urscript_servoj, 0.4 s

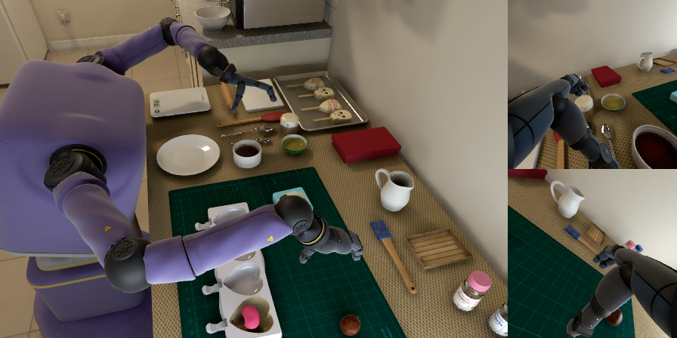R joints 127 69 -99 77 86 -62 15, 675 -518 89, 0 1 -100, 100 -9 0, 83, tips 17 -18 101, 26 99 102, 7 99 102. L joints 122 35 -91 110 59 -58 100, 642 38 130, 12 -52 -84, -99 -6 -10, 83, tips 17 27 95, 26 -108 96, 7 -108 96. Torso joints 103. Camera 409 -924 768, 17 72 -68, 97 -24 0
servoj([2.2223, 1.2049, -1.7345, 1.3406, 1.5025, -1.0758, 0.2548]) # right
rq_move(0) # right
set_thumb([0.017, -0.018, 0.101]) # right
set_index([0.026, 0.099, 0.102]) # right
set_middle([0.007, 0.099, 0.102]) # right
servoj([2.1292, 0.6119, -1.5869, 1.9230, 1.0235, -1.0184, 1.7407]) # left
rq_move(0) # left
set_thumb([0.017, 0.027, 0.095]) # left
set_index([0.026, -0.108, 0.096]) # left
set_middle([0.007, -0.108, 0.096]) # left
set_torso([0.103])

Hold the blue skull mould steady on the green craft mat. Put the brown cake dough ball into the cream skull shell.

servoj([2.1739, 1.1629, -1.7109, 0.9763, 1.6302, -1.0503, -0.0385]) # right
set_index([0.026, 0.100, 0.102]) # right
set_middle([0.007, 0.100, 0.102]) # right
servoj([2.0559, 0.3284, -1.5835, 1.7174, 0.9321, -1.0001, 1.8840]) # left
set_torso([0.105])
